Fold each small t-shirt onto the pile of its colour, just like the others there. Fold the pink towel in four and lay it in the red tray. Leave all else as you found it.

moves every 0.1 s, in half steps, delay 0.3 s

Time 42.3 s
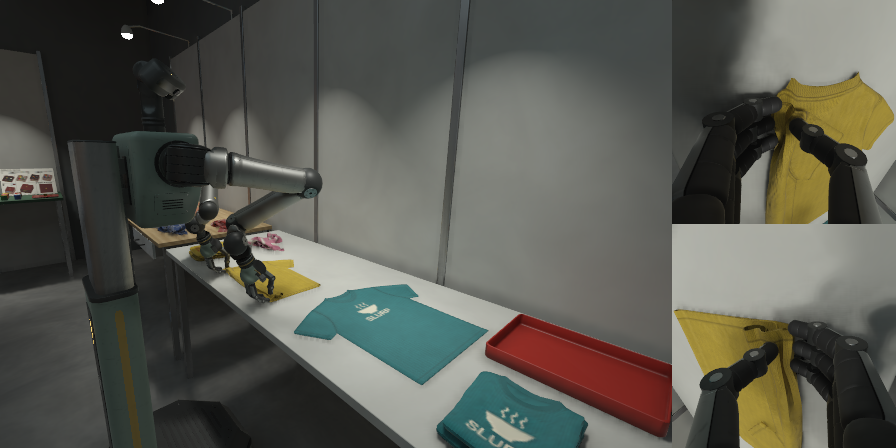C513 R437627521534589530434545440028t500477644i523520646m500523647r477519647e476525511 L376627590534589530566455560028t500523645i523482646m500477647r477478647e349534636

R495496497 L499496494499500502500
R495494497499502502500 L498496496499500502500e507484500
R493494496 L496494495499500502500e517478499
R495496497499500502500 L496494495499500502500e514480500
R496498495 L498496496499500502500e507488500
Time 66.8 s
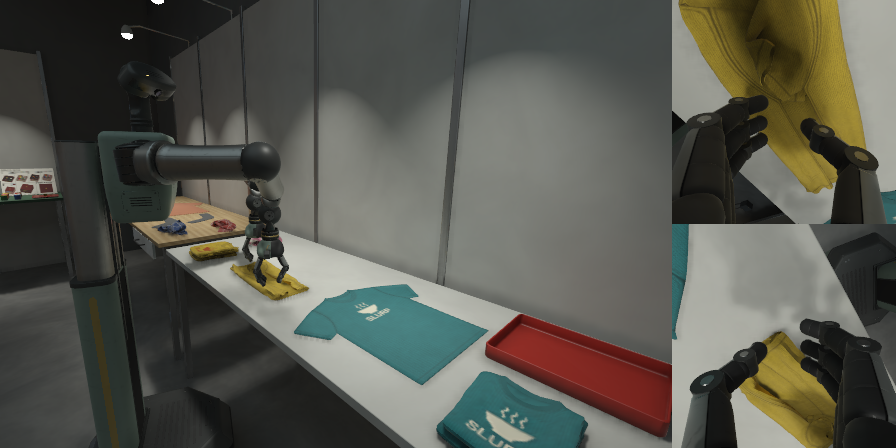C513 R444611516500600500400500492034t500473645i523525647m500525647r477525646e451508450 L420611579499600500600501508034t500527645i523475647m500475647r477476647e387519638

R499502506500528500500 L551500482500530500500
R499502506500530500500 L552500481501530498500
R499502506500530500500 L550498480501528498500
R499502506501528498500 L550498477498528499500
R497502508501528498500 L551500475498528499500
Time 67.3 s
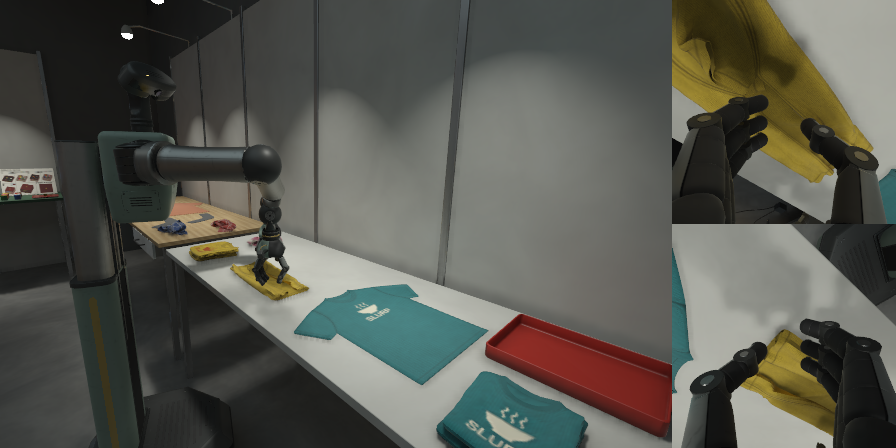C513 R444612518500600500402500519034t500473645i523525647m500525647r477525646e452510451 L435611574499600500598501481034t500527645i523475647m500475647r477476647e394517628

R497502508500528500500e503500511 L552502474501530498500
R497504508500528500500 L553506472501530498500
R496506510500528500500 L551508471498528499500
R496508510500530500500 L551508468498528499500
R497508512500530500500 L547510466501528498500
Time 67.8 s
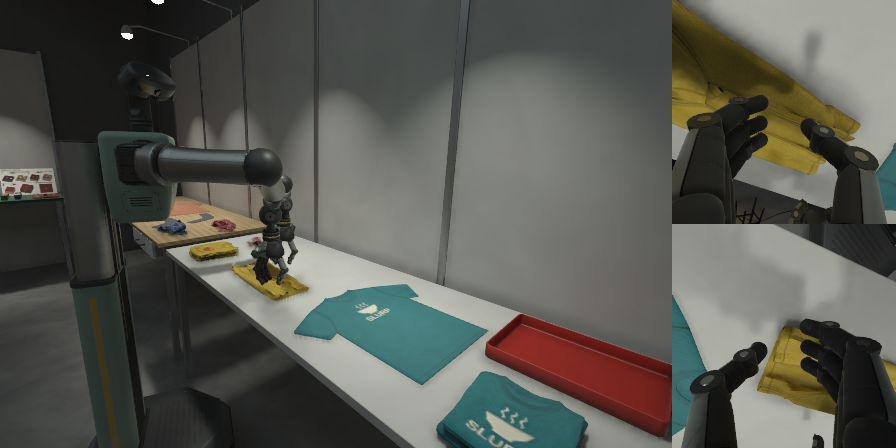C513 R444613520500600500412500547034t500473645i523525647m500525647r477525646e452511453 L451612567500600500588501452034t500527645i523475647m500475647r477476647e402516615

R497510512498528499500 L542514463501528498500
R496516514498524499500 L536520461498526499500
R496528521500520500500 L529530457498520499500
R497534524500514500500 L520538456501514498500
R496532518500510500500 L512534462501510498500
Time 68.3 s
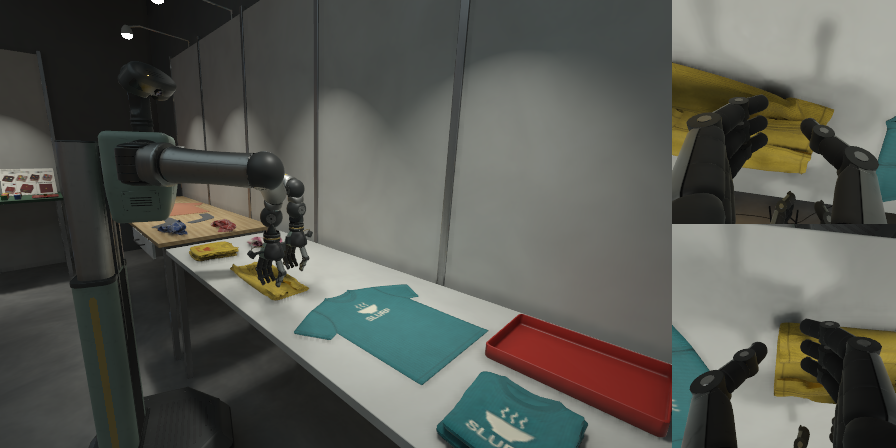C513 R444616522500600500426500567034t500473645i523525647m500525647r477525646e453514457 L463615558499600500574500433034t500527645i523475647m500475647r477476647e408517596

R496524514500506500500 L504524474499506497500
R497512508 L499512487
R497502505501500498500
L496498502500500500500
hold
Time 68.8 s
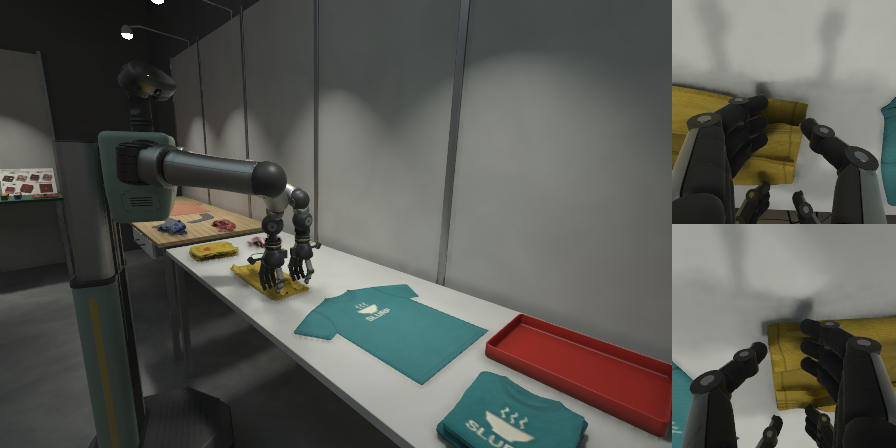C513 R444624527499600499433500575034t500473645i523525647m500525647r477525646e453520462 L468624549500600500567500425034t500527645i523475647m500475647r477476647e409522583

R498498499
hold
hold
L495498504
L495498504
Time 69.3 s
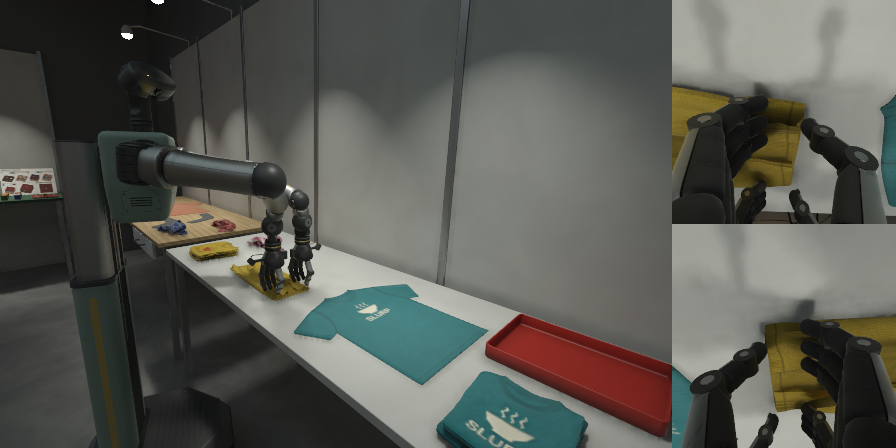C513 R444624527500600500433500575034t500473645i523525647m500525647r477525646e453520462 L468624548500600500567500425034t500527645i523475647m500475647r477476647e409522583

hold
hold
R495506504 L493506503
R490514508 L490514505
R489518510 L487520509
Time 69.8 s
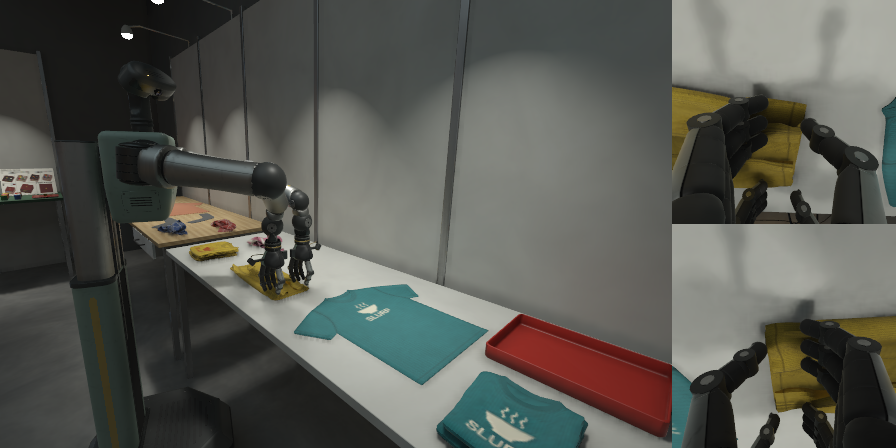C513 R444624527500600500433500575034t500473645i523525647m500525647r477525646e453520462 L468624549500600500567500425034t500527645i523475647m500475647r477476647e409522583

R490516508500502500500 L489518507
R492510505 L492510505
R494502501500500500500 L496500502500500500500
R497500501 Lr500499500
hold
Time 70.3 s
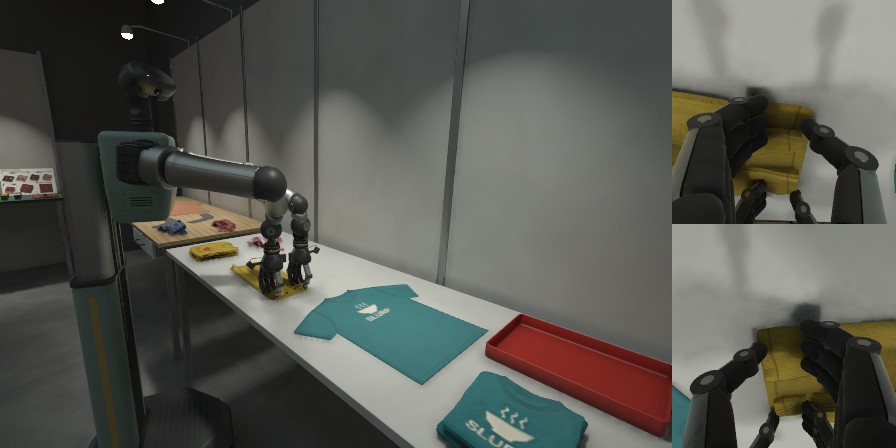C513 R442628529500600500434500575034t500473645i523525647m500525646r477525646e453523464 L466628550500600500567500425034t500527645i523475647m500475647r477476647e408525585

hold
L496500502
R497502501 L496504502
R497504501
R497504501 L496504500
R499504502 Lr500499500
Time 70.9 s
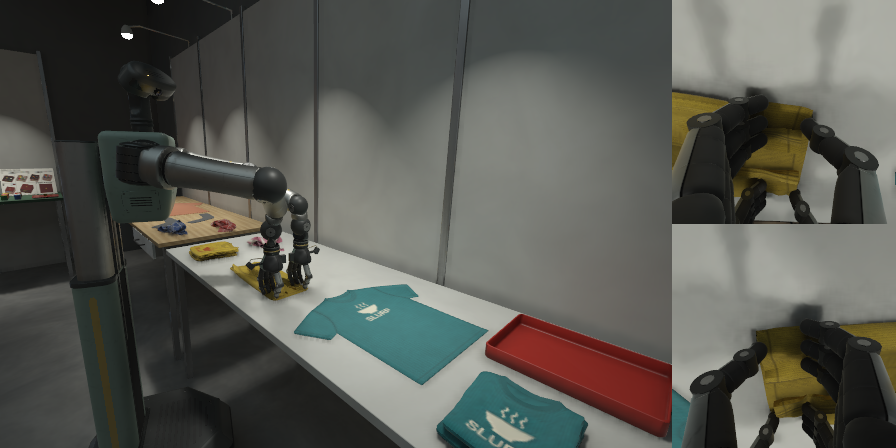C513 R442629529500600500434500575034t500473645i523525647m500525646r477525646e453523464 L466629550500600500567500425034t500527645i523475647m500475647r477476647e408525584

hold
R497502501 L497504501
R497502501
hold
Rr500501501
